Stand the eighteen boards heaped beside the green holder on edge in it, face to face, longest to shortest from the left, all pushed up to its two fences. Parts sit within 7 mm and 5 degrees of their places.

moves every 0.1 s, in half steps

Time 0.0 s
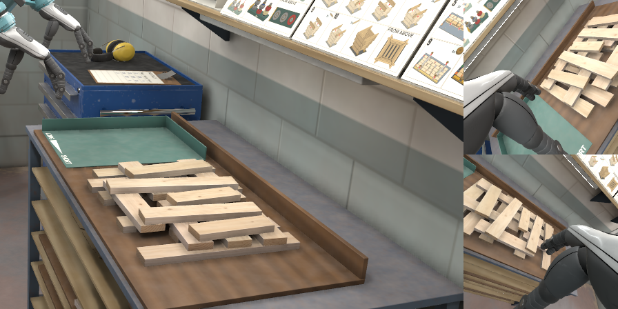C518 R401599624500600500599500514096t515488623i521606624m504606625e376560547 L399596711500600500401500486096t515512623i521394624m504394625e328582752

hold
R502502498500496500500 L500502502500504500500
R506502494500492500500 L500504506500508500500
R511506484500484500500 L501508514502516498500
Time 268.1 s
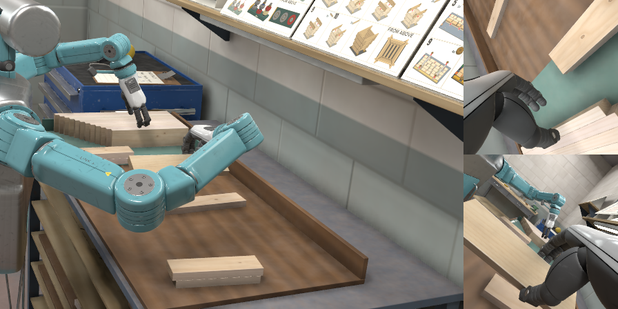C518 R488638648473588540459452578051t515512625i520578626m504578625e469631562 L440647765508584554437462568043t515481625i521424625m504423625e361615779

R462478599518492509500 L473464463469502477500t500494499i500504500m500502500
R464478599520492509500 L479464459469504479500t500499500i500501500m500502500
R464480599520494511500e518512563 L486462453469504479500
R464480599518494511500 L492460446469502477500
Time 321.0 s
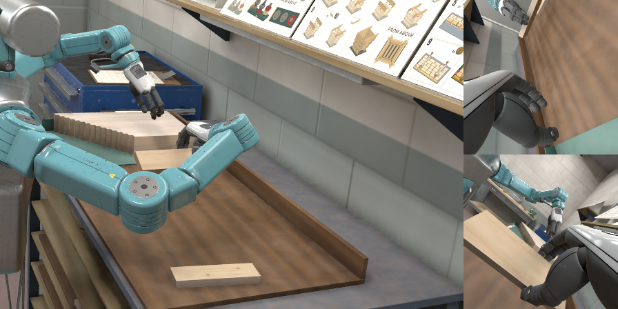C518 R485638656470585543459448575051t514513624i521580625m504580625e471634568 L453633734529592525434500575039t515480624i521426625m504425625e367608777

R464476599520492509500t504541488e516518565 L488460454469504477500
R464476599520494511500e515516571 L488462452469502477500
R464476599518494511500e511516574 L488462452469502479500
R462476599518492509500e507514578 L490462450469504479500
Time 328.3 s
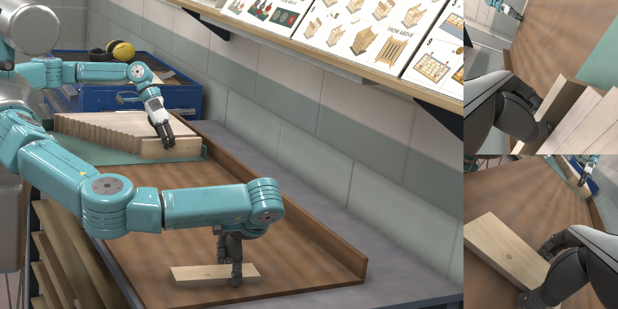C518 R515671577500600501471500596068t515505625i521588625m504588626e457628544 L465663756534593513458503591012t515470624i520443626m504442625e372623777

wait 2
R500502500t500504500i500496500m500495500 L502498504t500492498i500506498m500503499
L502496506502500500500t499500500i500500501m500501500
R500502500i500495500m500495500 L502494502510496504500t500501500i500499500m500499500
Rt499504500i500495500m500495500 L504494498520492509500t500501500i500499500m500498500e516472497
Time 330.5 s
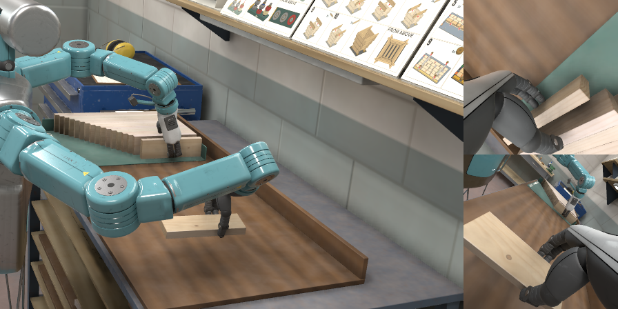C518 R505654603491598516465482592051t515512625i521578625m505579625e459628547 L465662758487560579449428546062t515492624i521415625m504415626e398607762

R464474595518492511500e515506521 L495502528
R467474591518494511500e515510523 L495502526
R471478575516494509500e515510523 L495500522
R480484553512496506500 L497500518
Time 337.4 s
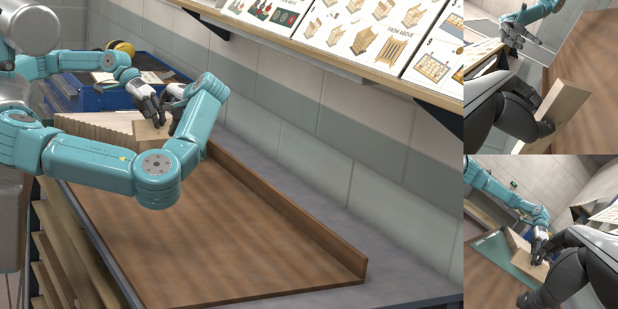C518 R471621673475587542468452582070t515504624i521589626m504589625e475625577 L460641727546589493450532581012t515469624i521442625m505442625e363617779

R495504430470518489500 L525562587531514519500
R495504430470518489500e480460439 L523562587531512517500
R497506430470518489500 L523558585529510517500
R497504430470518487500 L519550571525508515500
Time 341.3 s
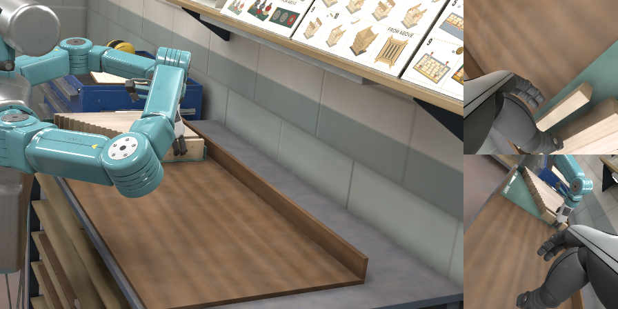C518 R470625639500600500491500600070t515504624i521589626m504589625e465611554 L470660752496570571448438559061t515492625i521415625m505415625e397605762

L498512504524490513500
L498510504516494509500
L496508506508496504500
L494506508
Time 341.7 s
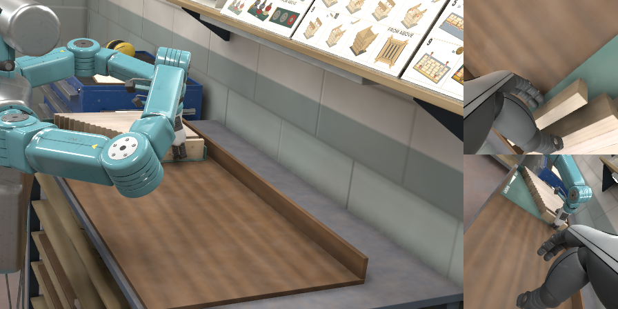C518 R470625639500600500491500600070t515504624i521589626m504589625e465611554 L469662753487560579449428547061t515492625i521415625m505415625e402605758

L493504518
L493502526
L495500528
L495500526m499500500
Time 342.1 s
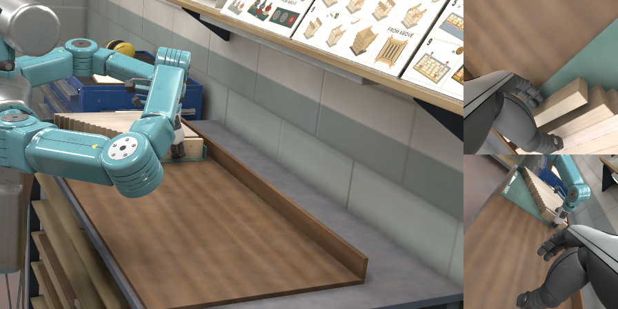C518 R470625639500600500491500600070t515504624i521589626m504589625e465611554 L468662758487560579449428547062t515492625i521415625m505415625e400606760

L497500522
L497500518e492494506
L498500512
hold
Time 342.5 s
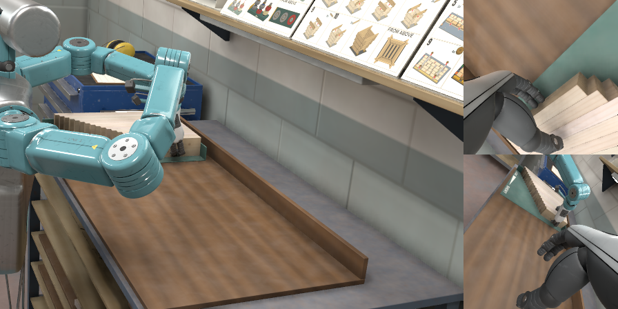C518 R470625639500600500491500600070t515504624i521589626m504589625e465612554 L467662761487560579449428547062t515492625i521415625m504414625e398605762

hold
hold
L498478488498500500500m501501500
L493454478496502498500
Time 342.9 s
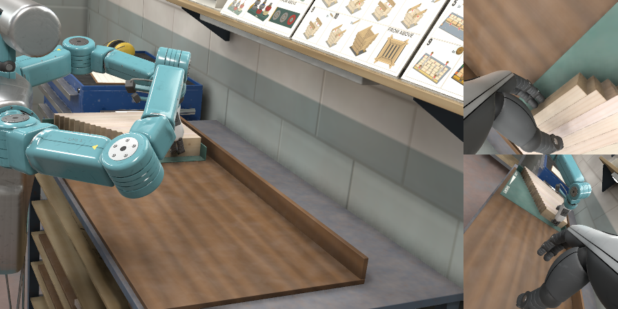C518 R470625639500600500491500600070t515504624i521589626m504589625e465611554 L467659760488561578449429548062t515492625i521415625m504415625e398604762

L475440483488504494500
L452442496480508491500
L434446508472510489500
L424448511468512487500
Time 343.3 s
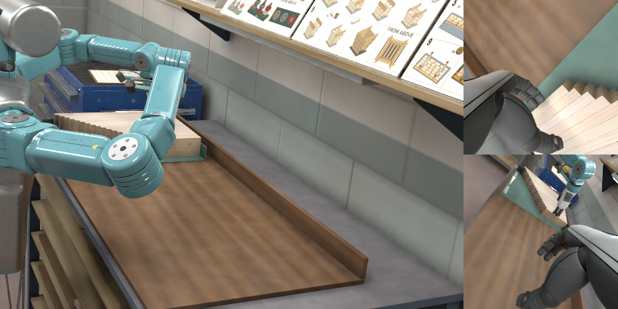C518 R470625639500600500491500600070t515504624i521589626m504589625e465611554 L456648759497573568448441561062t515492625i521415625m505415625e386601769

L420448509467512485500m499500500e384502548
L420450509467512485500
L420452509467514485500
L420454509467514485500
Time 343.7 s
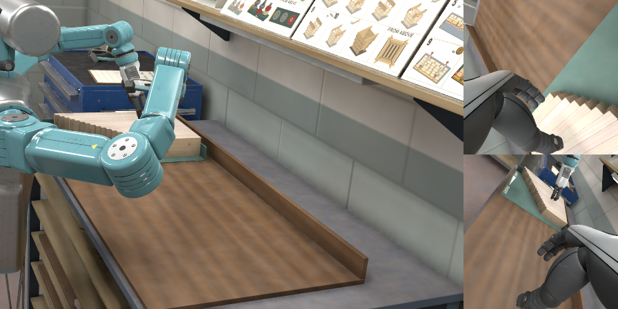C518 R470625639500600500491500600070t515504624i521589626m504589625e465611554 L440637760513586548449464578062t515492625i521415625m504415625e362603777

L420452509464512487500
L422452509464512487500
L426456507466514487500
L430464507470512487500
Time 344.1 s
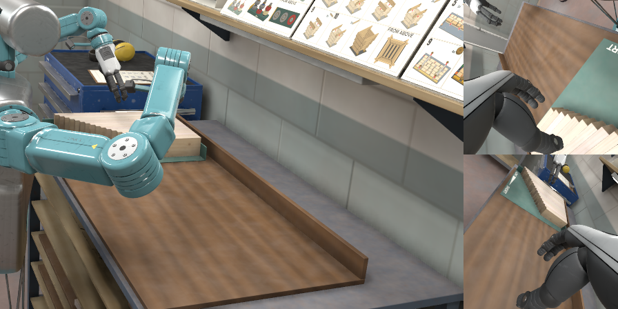C518 R470625639500600500491500600070t515504624i521589626m504589625e465611554 L424628761526593525455490588062t515492625i521415625m504415625e342608778

L448482506476508489500
L468496503484506493500
L486502499
L496502500
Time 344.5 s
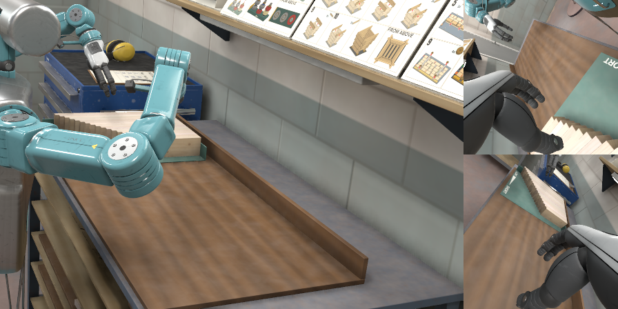C518 R470625639500600500491500600070t515504624i521589626m504589625e465611554 L418627761531594515457500591062t515492625i521415625m504415625e333612777

hold
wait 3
L500502500
hold
hold
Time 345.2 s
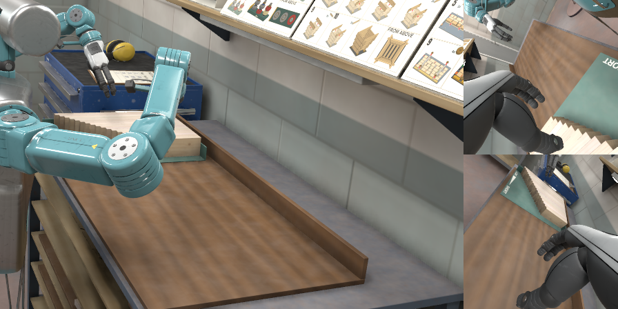C518 R470625639500600500491500600070t515504624i521589626m504589625e465611554 L418627761531594515457500590062t515492625i521415625m504415625e333612777

hold
hold
hold
hold
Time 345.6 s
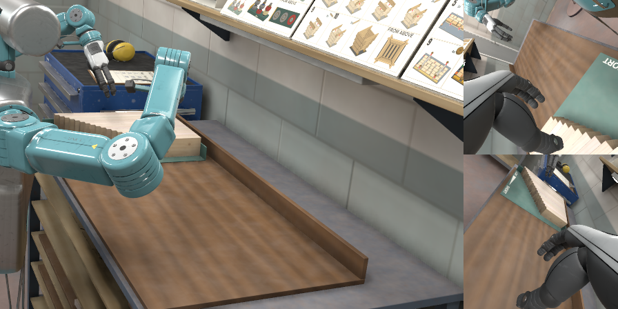C518 R470625639500600500491500600070t515504624i521589626m504589625e465611554 L418627761531594515457500590062t515492625i521415625m504415625e333612777

hold
hold
hold
hold
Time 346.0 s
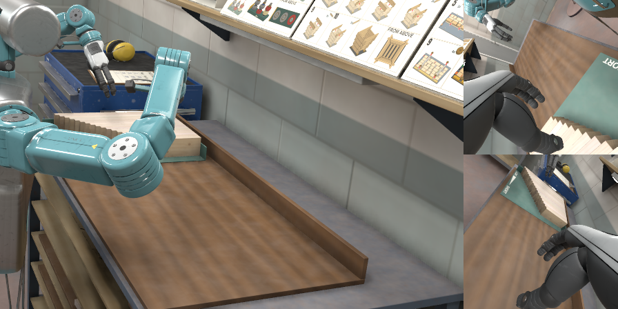C518 R470625639500600500491500600070t515504624i521589626m504589625e465611554 L418627761531594515457500590062t515492625i521415625m504415625e333612777

done
